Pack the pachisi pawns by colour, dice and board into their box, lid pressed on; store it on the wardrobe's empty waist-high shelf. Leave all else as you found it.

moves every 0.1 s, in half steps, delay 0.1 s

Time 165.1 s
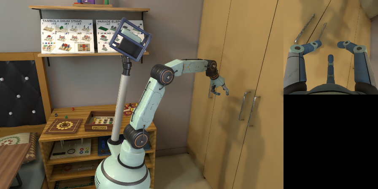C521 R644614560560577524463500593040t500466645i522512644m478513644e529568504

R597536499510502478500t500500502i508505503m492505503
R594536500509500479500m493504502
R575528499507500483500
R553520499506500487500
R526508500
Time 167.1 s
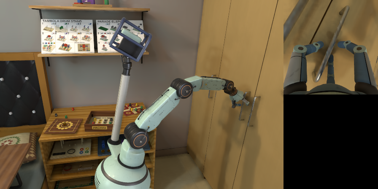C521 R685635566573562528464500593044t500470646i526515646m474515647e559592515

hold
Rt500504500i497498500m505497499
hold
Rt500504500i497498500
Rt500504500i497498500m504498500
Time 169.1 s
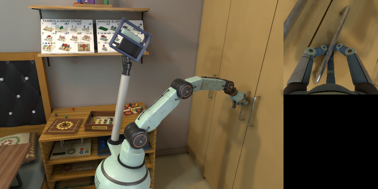C521 R686636566573562528464500593002t500490647i508505647m494504647e560592515

Ri495497500
Rt500506498i494496496m506497496
Rt500510496i490494493m511494493
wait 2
R474500500500502500500t500508496m511495493
R445500500500506500500i490494493
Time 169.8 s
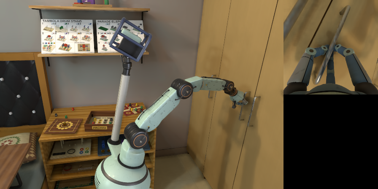C521 R684636566574561528464500593000t500490647i506504647m495502647e558591515

R413498500502512501500t500510495i489493492m513494492
R394498504502518501500t500512494i487493491m514493491
R388500510499520502500t500513493i485492490m516492489
R388500517499518502500t500515492i483491488m518491487
R392500522499518502500t500515491i481490486m520490485
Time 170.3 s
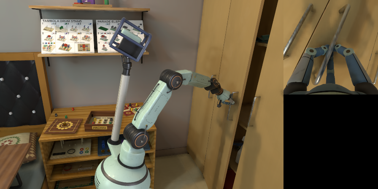C521 R662636567577561518477500597000t500492646i506503646m495502646e543578512

R394502526499520502500t500515491m520489485
R395502532499520502500t500515491
R396500537499520502500
R401500545499520502500
R402500550501520503500
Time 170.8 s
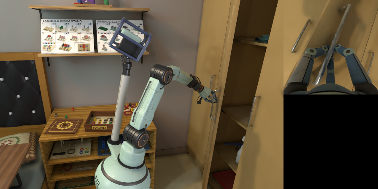C521 R634635575579561504494500600000t500492646i506503646m495502646e529570512

R409502555501518503500
R410502560500518500500
R414500565500518500500
R419500569499518502500
R425500573499518502500
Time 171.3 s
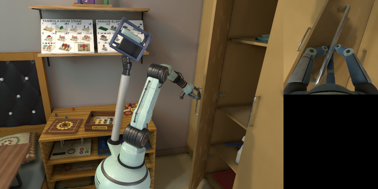C521 R610635590578562491512499599000t500492646i506503646m495502646e525571520

R428500577500520500500
R432500582500520500500
R437500588500518500500
R443500590500518500500
R449500588498518499500
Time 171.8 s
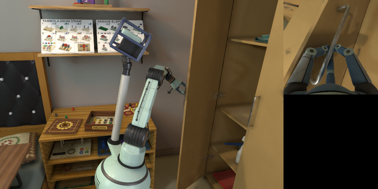C521 R592635612575562477529500596000t500492646i505503646m495502646e523582541

R462500573498514499500
R473500552500508500500t500514492
R487500523t500506495i490493491m512494490
Rt500492499i506501498m496503497
Rt500485501i516507501m484509500
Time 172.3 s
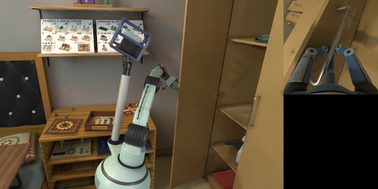C521 R585636626572562470538500592000t500492644i505506645m494503645e519600560

Rt500482502i519507501m484510501
Ri519506502
Ri514504501
Ri504501500
Ri498500500
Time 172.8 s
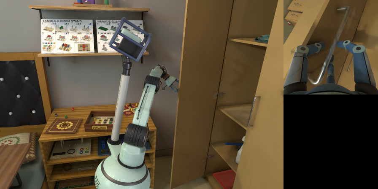C521 R584636626573562470538500593038t500474646i527514647m478513646e519600560

Ri496499500
hold
Ri498499500
hold
R496496502
R483482511t500504499i495497499m505497499
R463466519501500498500t500502500i498499500m501499500
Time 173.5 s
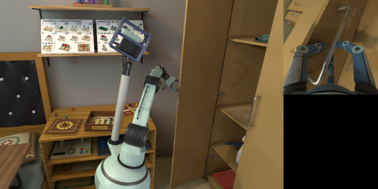C521 R584635626573562470538500593036t500474646i523513646m478513646e519600560

R438452521503502499500t500504499i495497498m505497498
R422446513507506504500t500499500i500500501m500500501
R425456494514510514500t500499501m499501501
R437468473520514520500t500499501i502501501m498501501
R449472457523518523500
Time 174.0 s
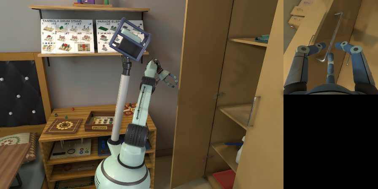C521 R568624629569567472541496591030t500476646i520511646m481511646e512601563

R456476454525520524500
R461476453525520524500
R470476451522520524500
R475476450522520524500
R479478452522522524500
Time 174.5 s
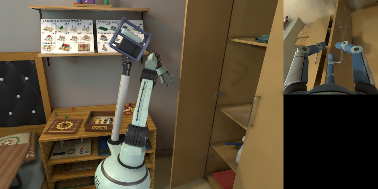C521 R556618617549585479558487580031t500476647i521512647m480512646e513584547

R483478453521522523500
R486476452522522524500
R489478455522520524500
R491478456522520524500
R494480462521520523500
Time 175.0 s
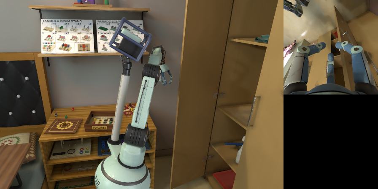C521 R550612605526596491575486564032t500476647i521512647m480512646e516572529

R495480463522520524500
R497482465522520524500
R499482466522520524500
R498482470522518524500
R498482470522520524500
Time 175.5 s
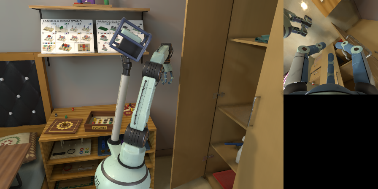C521 R548607595505600508588492547032t500476647i521512647m480512646e516566512

R498482470521520523500
R497482472521520523500
R495482471522520524500
R494482470521520523500
R492478468521520523500
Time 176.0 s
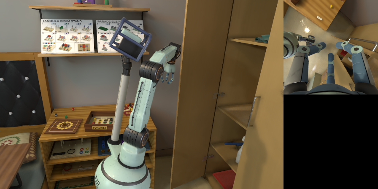C521 R547602587485594532596506527032t500476647i521512647m480512646e512562494

R490476467520520525500
R487474465518520524500
R484472466519522522500
R482468466521522523500
R480468465519522522500
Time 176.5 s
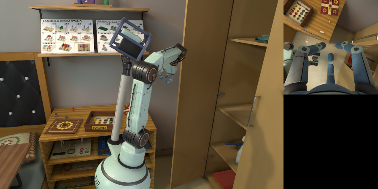C521 R543595580475583550597522513032t500476647i521512647m480512646e504561484

R484472470515518517500
R485478478512514515500
R492488490506508509500
R498496496
hold
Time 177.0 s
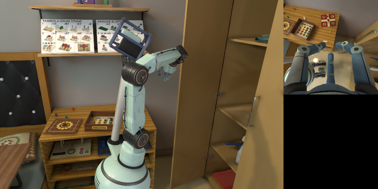C521 R539589574472571565593535502032t500476647i521512647m480512646e493561477

hold
B500501501
B500503506
B499505513
B497508521
B496511529
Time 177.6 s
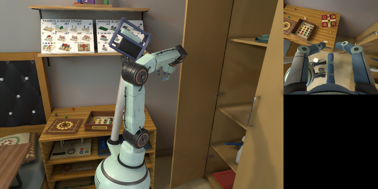C521 R537589575471571564593535504032t500476647i521512647m480512646e493561478

B495513535
B495516542
B494518547
B493520553
B492522558
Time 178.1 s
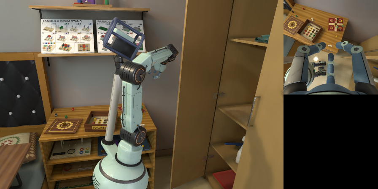C521 R519589585462571559592535517032t500476647i521512647m480512646e489561482

B492524563
B491526569
B490527572
B489528576
B489530579
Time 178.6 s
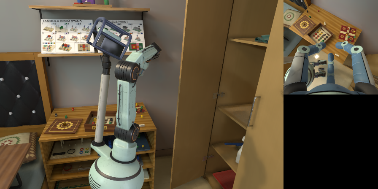C521 R486589596449571548585535539032t500476647i521512647m480512646e482561489

B489531582
B488531583
B488531584
B488532585
B488531583
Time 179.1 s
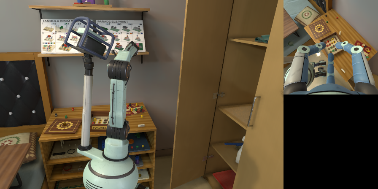C521 R442589598436571530569535563032t500476647i521512647m480512646e471561495

B488531582
B488531582
B488531582
B489529579
B490527574
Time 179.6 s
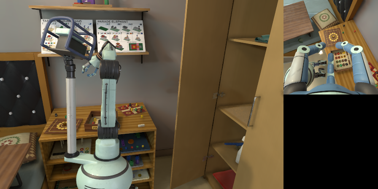C521 R398589586430571509547535581032t500476647i521512647m480512646e458561496

B490526571
B491526568
B492524563
B493522558
B493519551
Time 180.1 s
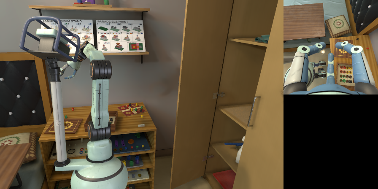C521 R364589564430571489522535591032t500476647i521512647m480512646e446561494

B494517545
B495515539
B496512532
B497510526
B498507519
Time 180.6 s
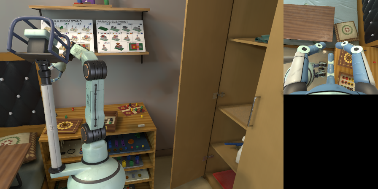C521 R350589549433571479509535593032t500476647i521512647m480512646e441561493

B499505512
hold
B500500504
B500500509
B501500518
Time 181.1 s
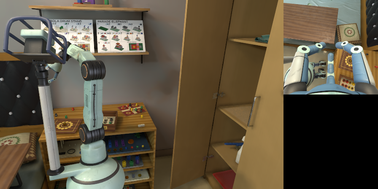C521 R346589545434571477505535593032t500476647i521512647m480512646e440561492

B502500525
B503501532
B503501539
B503501546
B504501552
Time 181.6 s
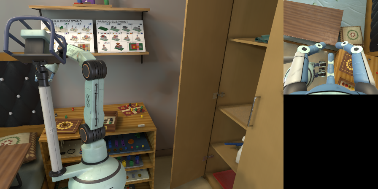C521 R342589537436571470495535593032t500476647i521512647m480512646e440561494

B505501557
B505501562
B505502567
B505502572
B506502577
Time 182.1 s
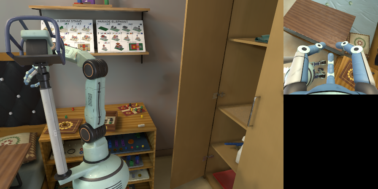C521 R335589520444571457475535590032t500476647i521512647m480512646e440561499

B506502578
B506502581
B506502584
B506502584
B506502586
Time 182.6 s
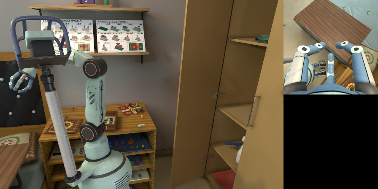C521 R332589495459571442450535579032t500476647i521512647m480512646e439561506

B507501584
B507501584
B506502584
B506502581
B506502578
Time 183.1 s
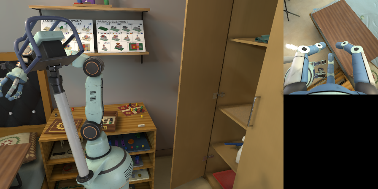C521 R337589469480571433427535559032t500476647i521512647m480512646e435561513

B506502573
B505502571
B505501566
B505501562
B504501556
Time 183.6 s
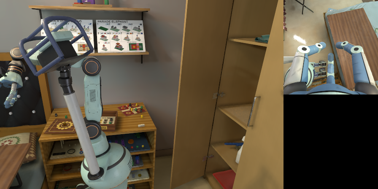C521 R349589448499571430414535537032t500476647i521512647m480512646e430561517

B503501550
B503501543
B503501537
B503501532
B502500524
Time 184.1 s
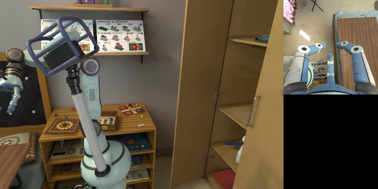C521 R359588436512571431409535521032t500476647i521512647m480512646e427561519

B501500517
B501500510
hold
hold
hold
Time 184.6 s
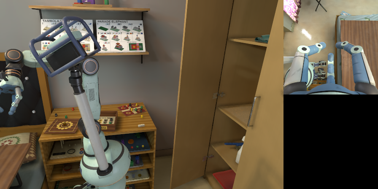C521 R362588433516571431408535515032t500476647i521512647m480512646e425561520

hold
R499508523506498499500
R497518551510496499500
R495526576516496498500
R495532590520496499500
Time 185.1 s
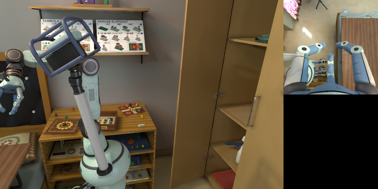C521 R362591441517574435408535515032t500476647i521512647m480512646e428561518

R494536599523494498500
R493538601523492498500
R495538602524494497500
R496538600524494497500
R495538602524492499500
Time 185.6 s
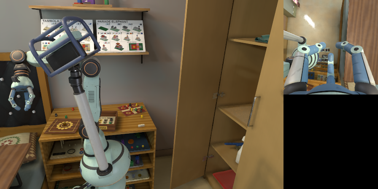C521 R361601467522584451408534517032t500476647i521512647m480512646e432561510

R493536601524492499500
R494536599526494498500
R495538602526494498500
R495538602524492497500
R493538601524492497500
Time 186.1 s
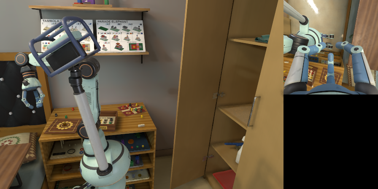C521 R360610492525591468407532519032t500476647i521512647m480512646e430561504

R493538601526494498500
R495538602524494499500
R496538600524492499500
R494538599526492498500
R493538601524492497500
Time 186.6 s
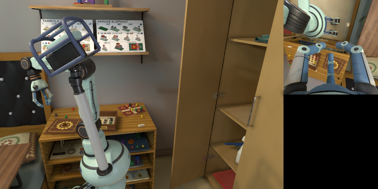C521 R359620519528595488407530519032t500476647i521512647m480512646e423561500

R495538602523494498500
R495538602524494499500
R494538599524492499500
R494538599524492499500
R493538601524492499500
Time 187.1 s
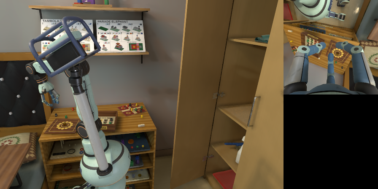C521 R358631550531595511406528520032t500476647i521512647m480512646e413561502

R494536599526492498500
R494538599526494498500
R493538598523494498500
R493536594522492500500
R495530576519494500500
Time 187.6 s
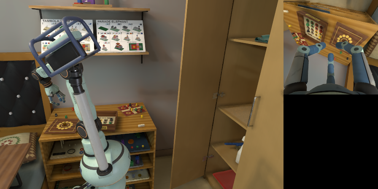C521 R357640574532590529406527520032t500476647i521512647m480512646e404562506

R497522555514496500500
R497510529
R498504511
hold
hold
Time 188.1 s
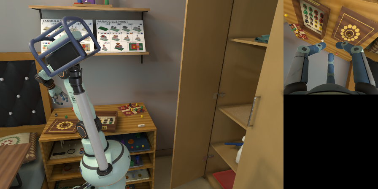C521 R356644587531587539405525520032t500476647i521512647m480512646e400563510

R495506526501506506500
R490514556500512512500
R482522582496520517500
R479528597496524521500
R479534604496528524500
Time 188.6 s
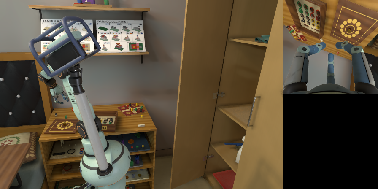C521 R354647597528589535406518528032t500476647i521512647m480512646e394565516

R479536604498528525500
R479538601499526523500
R481540602498528525500
R482544600496528524500
R480546599496526524500
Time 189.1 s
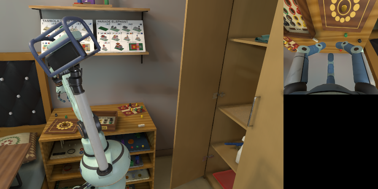C521 R347658627514596525415499553032t500476647i521512647m480512646e382576543

R479550597498526525500
R481552598498528525500
R482552593499528523500
R480556592499528523500
R480560592498528525500
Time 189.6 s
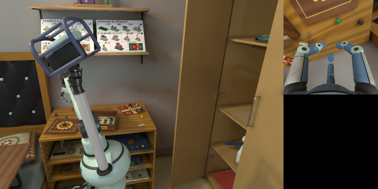C521 R343670650501598520431486571032t500476647i521512647m480512646e379588562

R482562589496526524500
R482564589498526525500
R482566586498526525500
R482566582498526525500
R483564573497524522500
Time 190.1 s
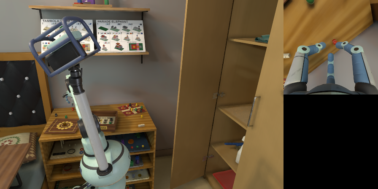C521 R337687675485597519456476587032t500476647i521512647m480512646e379613583

R489558550500516514500
R493546522501506506500
R494524506501502503500
R497508501
hold
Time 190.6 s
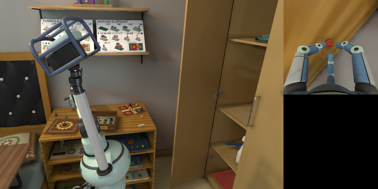C521 R335700685477595520469474592032t500476647i521512647m480512646e382634593

hold
R497512501
R496526502
R498532503
R499528502t500505500i496498500m504498500
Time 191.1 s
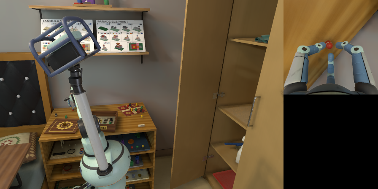C521 R334703686476595520470474592032t500476647i521512647m480512646e381636593

R500520500
R500510500t500505500i496498500m504498500
R500504500t500501499i499499499m501499499
Rt500505498i493496497m507496497
Rt500509496i488493494m512493494
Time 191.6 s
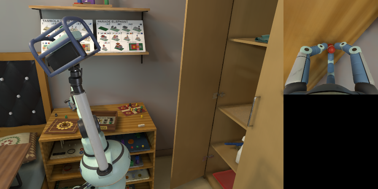C521 R334707686476595520470473591022t500482646i517510646m483510646e381638593

Rt500513494i483491491m516491491
R500496500t500510496i488493494m512493494
R500474500t500509497m511494495
R501450498t500508497i489494495m510494495
R510438488500494500500i490494495m510495495
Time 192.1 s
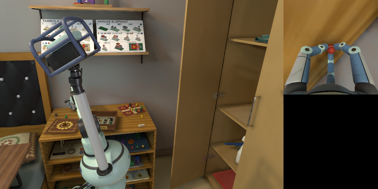C521 R334705686476595520470474591017t500484646i515508645m485508645e381637593

R525440473500486500500t500507497i491495496m509495496
R540452454500478500500t500506497i492495496m508496496
R551468440500470500500
R558476433500466500500i492496497m507496497
R560482431498464499500i491496496m508496496
